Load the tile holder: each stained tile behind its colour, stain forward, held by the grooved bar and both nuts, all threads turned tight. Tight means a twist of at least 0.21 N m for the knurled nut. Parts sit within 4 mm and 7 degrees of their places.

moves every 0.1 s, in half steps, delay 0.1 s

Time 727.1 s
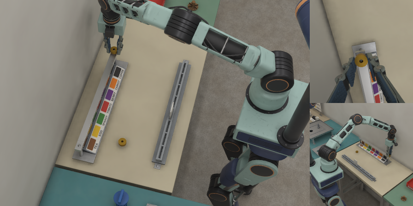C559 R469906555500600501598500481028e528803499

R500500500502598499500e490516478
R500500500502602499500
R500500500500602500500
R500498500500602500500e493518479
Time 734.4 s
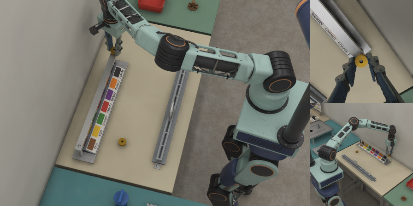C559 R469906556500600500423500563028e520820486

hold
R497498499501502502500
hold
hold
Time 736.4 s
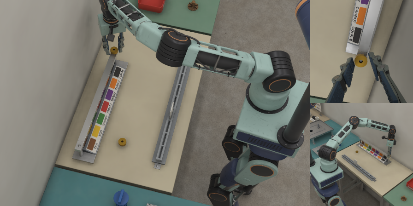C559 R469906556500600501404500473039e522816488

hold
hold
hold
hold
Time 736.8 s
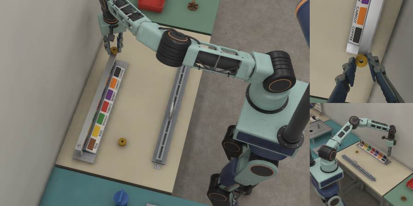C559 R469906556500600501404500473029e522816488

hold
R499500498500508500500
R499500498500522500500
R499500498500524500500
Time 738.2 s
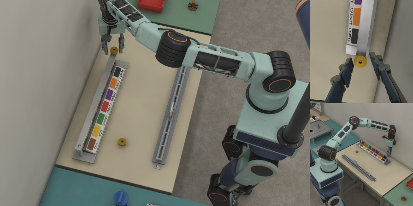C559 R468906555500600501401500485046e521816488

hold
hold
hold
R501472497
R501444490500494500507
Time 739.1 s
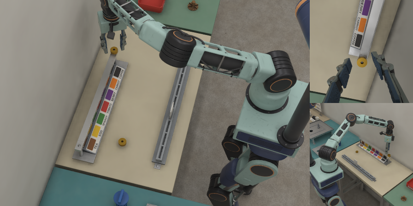C559 R470894547499600501405500468053e525808480

R515506388501430497500e535464425
R516506390499432498500e538464433
R516504387499430498500e541466438
R516504390499430498500e542468444
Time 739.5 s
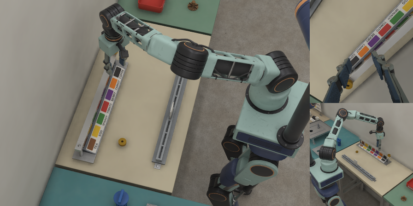C559 R473894524499600501433501426053e533799463

R514506391499432498500e543472450
R514504391499432498500e543472455
R516504390499432498500e544474459
R516506390499432498500e544476464
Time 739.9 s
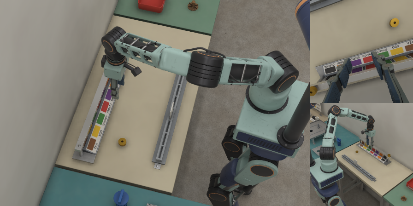C559 R476895499500600501479501402053e543792452

R514508391499432498500e541480467
R514512395499434498500e534486471
R513536410499444498500e517502474
R509562431500456500500e502516478
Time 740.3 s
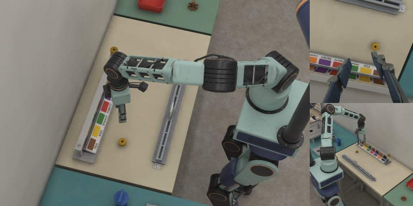C559 R479896476500600501530501405053e551788444

R504566463500476500500e488524486
R502554487e484524493
R500530500498500501500e488514500
hold
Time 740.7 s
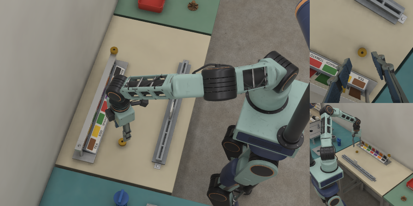C559 R480909466500600502549501413053e550792440

R500498500498500501500
R500498500
hold
R500504500500500500493
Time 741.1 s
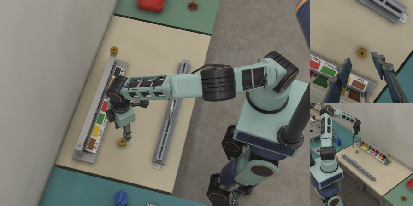C559 R480910466500600501550501413053e550792441

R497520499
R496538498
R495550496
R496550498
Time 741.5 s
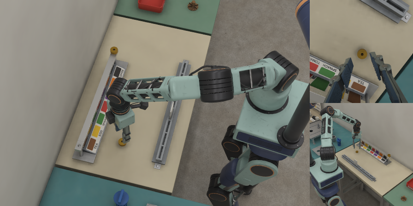C559 R480915466500600501550501413046e548795440

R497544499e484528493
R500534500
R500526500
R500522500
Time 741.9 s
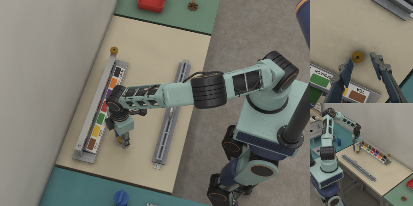C559 R479924465500600501550501413046e544801439

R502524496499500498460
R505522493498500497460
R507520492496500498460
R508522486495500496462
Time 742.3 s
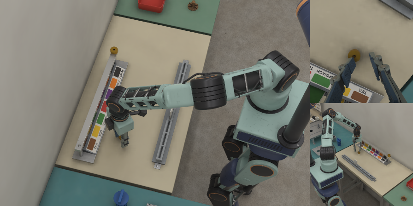C559 R478925467499600503549503413037e544801439

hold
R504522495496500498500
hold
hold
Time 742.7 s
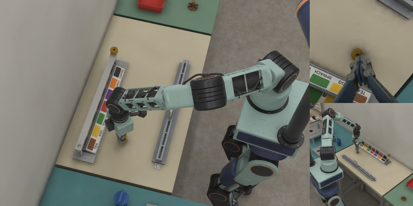C559 R479925466499600502549502413000e544802439

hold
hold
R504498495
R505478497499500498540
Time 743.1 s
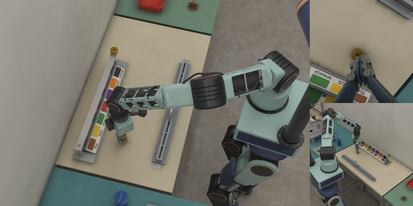C559 R479925466499600502549502413000e544801439

R504462507500500500540
R507460512500500500540
R506468515499500498540
R504474516499500498537
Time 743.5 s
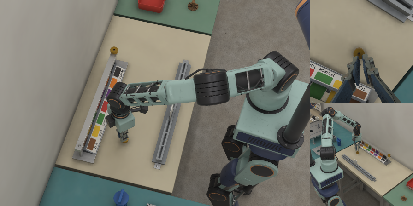C559 R480919467499600501549501413015e546797441

R504484511
hold
hold
hold
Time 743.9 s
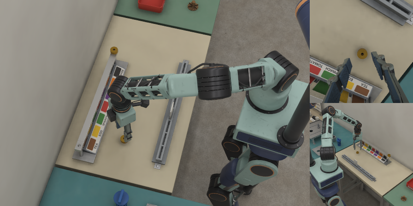C559 R481915469500600501549500413052e547794442

hold
hold
R501522497500500500493e493514492
R501540497e488524491
R501544497e485524495
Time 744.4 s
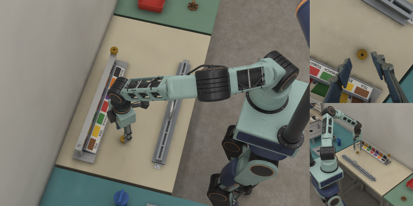C559 R481918469500600501549500413048e547795442

R502536499e487520498
R500530500
R500528500
R500518500
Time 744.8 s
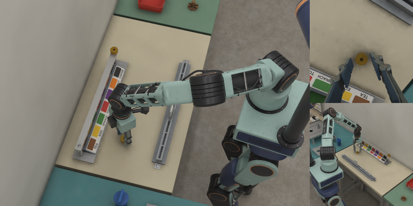C559 R481926468500600501549500413045e544800441

hold
hold
R500498500500500500460
R500500500500500500460
R500500500500500500460
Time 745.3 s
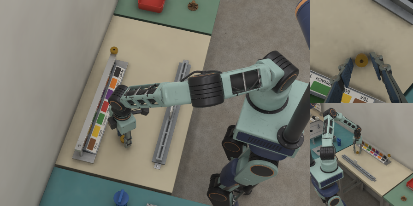C559 R481927468500600501549500413043e543801441

R500500500500500500467
hold
hold
hold
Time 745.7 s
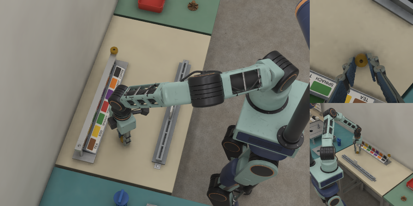C559 R481928468500600501549500413028e543801441

hold
R500474500
R500444500
R500416500e532456500
R499404498500496500500e538454502
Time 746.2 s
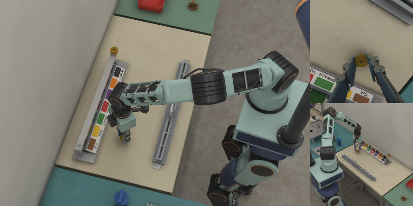C559 R481922468500600501549501413028e545797441

R490400494500482500500e533456509
R475404489500464500500
R460426482501438497500
R448452477501420497500
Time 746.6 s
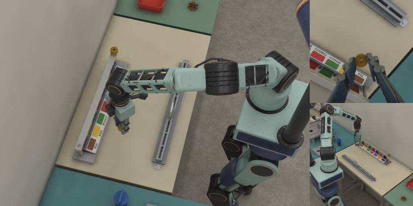C559 R479900467499600501561501421028e552788443

R441474474499412498500e472512523
R441484474498410501500e468520521
R441488474498410501500e466522521
R441486474498412501500e465524524
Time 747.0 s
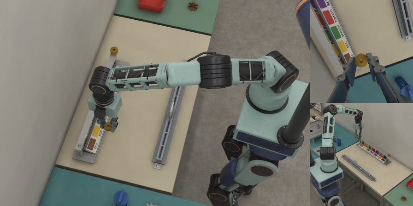C559 R467893462501600501596500473028e547790448

R441488474498412501500e464528525
R441488474498410501500e462534526
R443488473498412501500e461538524
R446488473497416499500e461546524
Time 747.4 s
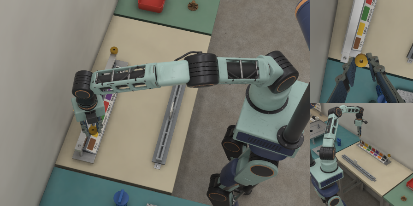C559 R454890456500600501592499538028e538796454

R457490481498434501500
R470494487498454501500
R484496493498476501500
hold
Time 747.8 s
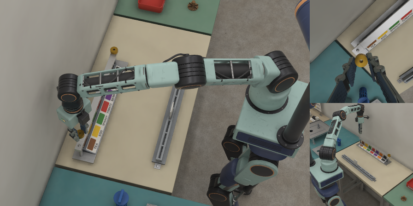C559 R445888452500600501562499578028e531805458

hold
hold
R499520498
R496542498
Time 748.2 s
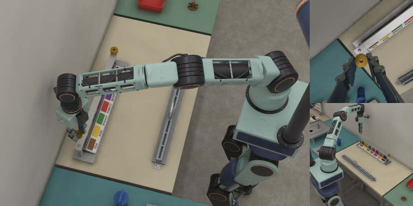C559 R444888451500600501559500580028e531806459

R494554497
R494554497
R496544498
R499532498
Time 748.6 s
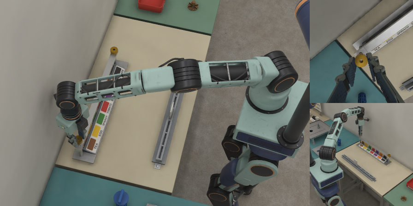C559 R443898451500600501560499580028e529811458

R500520500
R500514500
R500512500
R500512500
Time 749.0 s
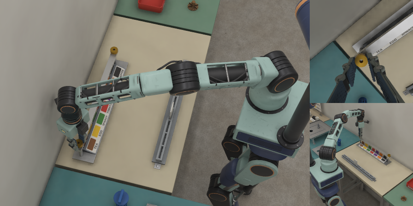C559 R443904451500600501560499580028e528813458

hold
hold
R499506498500546500500
R499506498501592502500e503510480
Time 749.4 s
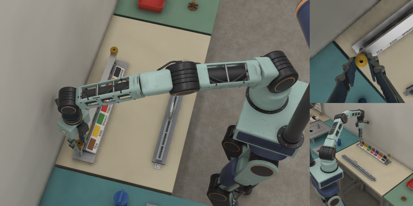C559 R443905451500600501560500580028e528813458

R499506498501610502500
R499506498503610501500
R498504501500612500500
R500504500500612500500
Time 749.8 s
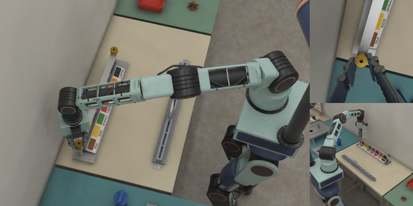C559 R443905451500600501598500519028e528815455

R500504500501612502500e501512481
R500504500503612501500
R500504500502612499500
R500504500501614502500
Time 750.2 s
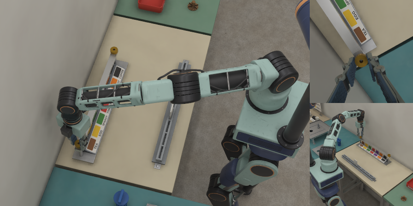C559 R443905451500600501581500441028e529817452

R500504500501612502500
R500504500500612500500e503514485
R500504500502612499500
R500504500503612501500
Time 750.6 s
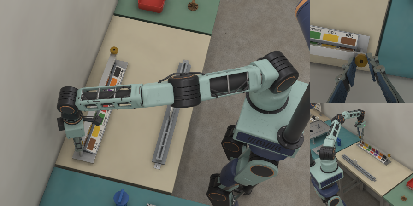C559 R443905451500600500510500400028e529819450

R500504500501612502500
R499504498501610502500
R499504498502612499500e501518490
R499502498500612500500
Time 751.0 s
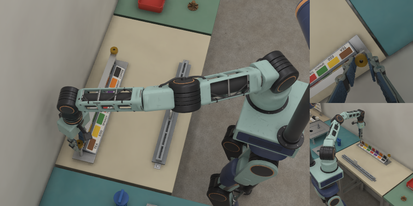C559 R443905451500600500434500425028e530820448

R499502498501612502500
R499502498503612501500
R499502498500612500500e500518491
R499502498501612502500
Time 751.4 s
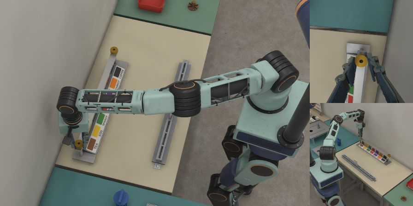C559 R443905451500600501400500499028e530823447

R498502497501612502500
R496502498501604502500
R497502499501564502500
R497502499500524500500
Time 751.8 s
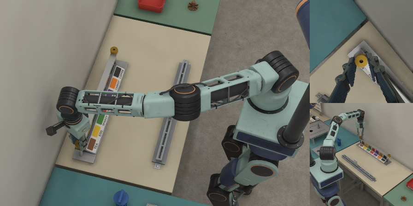C559 R443905451500600501430500572028e530825445

hold
hold
R496502498501500502510
hold
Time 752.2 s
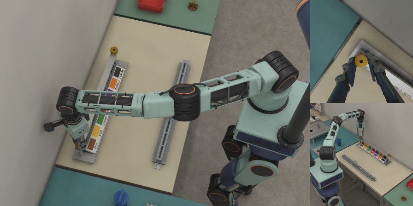C559 R443905451501600501439500579028e530825445

hold
R501500502500498500500
R501498502500492500500
R500500500500454500500
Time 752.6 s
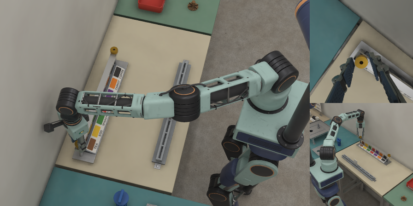C559 R443906451500600501438499579038e530825445

R500500500499414498500e500496504
R500500500499394498500
R500500500499392498500
R499500498500390500500
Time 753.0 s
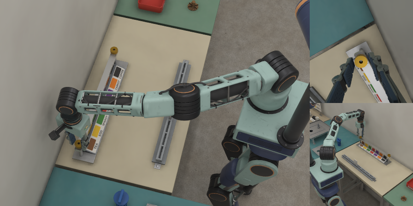C559 R443905451500600501407500536038e530824446

R500500500498390501500e501490502
R502500499499390498500
R500500500499392498500
R500500500499390498500
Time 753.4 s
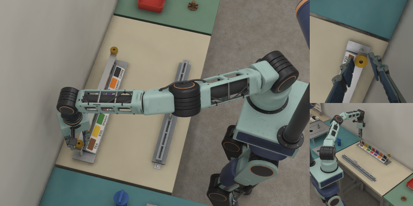C559 R443905451500600501410500456038e530822447

R501500502500390500500e499492503
R500500500500392500500
R501500497499390498500
R500500500499390498500
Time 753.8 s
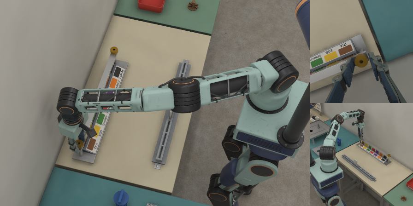C559 R443905451500600501471501404038e529820449

R499500503500390500500e499490507
R500500500500392500500
R501500497499390498500
R500500500499390498500e499494510
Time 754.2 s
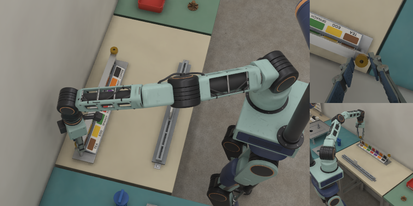C559 R443905451500600501550501413038e529818451

R501500502499392498500
R502500499499392498500
R499500498498390501500
R498500501498390501500e496492509
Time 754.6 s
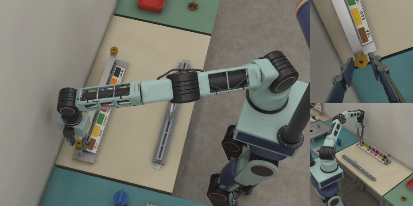C559 R443906451500600501597500477038e528816454

R500500500500392500500
R502500499499390498500
R500498500499398498500
R501498502500436500500
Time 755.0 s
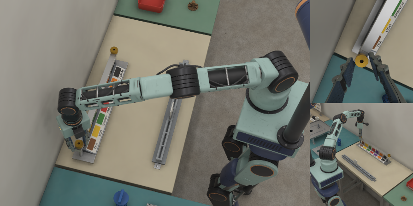C559 R443906450500600501583500556038e528814456

hold
hold
R500500500500500500500
R500500500500500500462
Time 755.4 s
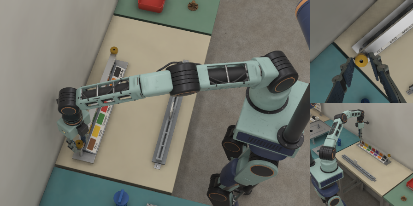C559 R443905451500600501564499577039e528813457

R500500500
hold
hold
hold
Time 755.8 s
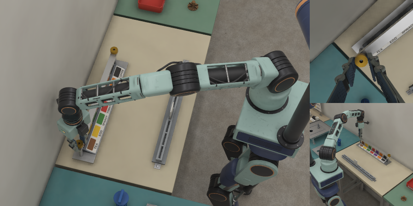C559 R443905451500600501563500577029e528813457

hold
R500502500500524500500
R500502500500568500500e502508487
R498500501500600500500
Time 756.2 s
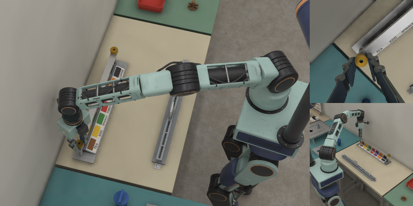C559 R443905451500600501568500573029e528813457

R500500500501608502500
R500500500503608501500
R500500500503608501500
R501500502501610502500e504510482
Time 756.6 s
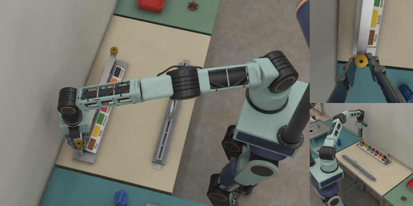C559 R443905451500600501600500504029e528815454

R501500502500610500500
R501500502501610502500
R501500502503610501500
R501500502502610499500
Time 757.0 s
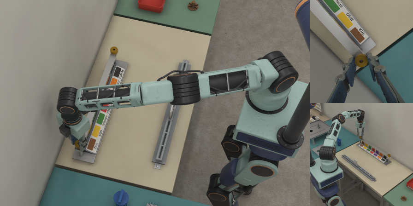C559 R443905451500600500571500430029e529817452

R503500501502610499500e504512486
R503500501501610502500
R502500499503610501500
R502500499502610499500
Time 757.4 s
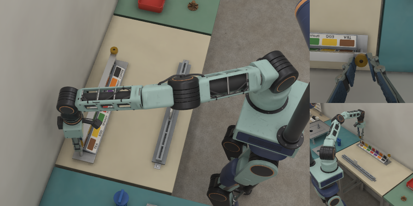C559 R443905451500600500497500400029e529819449

R502500499502608499500e503514489
R502500499503608501500
R502498499503610501500
R502498499500610500500
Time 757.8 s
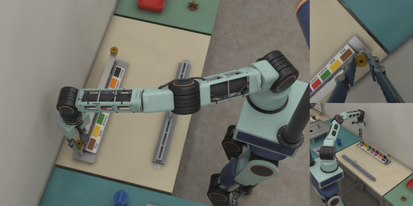C559 R443905451500600501425500434029e530821447

R501498497500610500500e501514493
R499498498500610500500
R499498498501608502500
R499498498501608502500
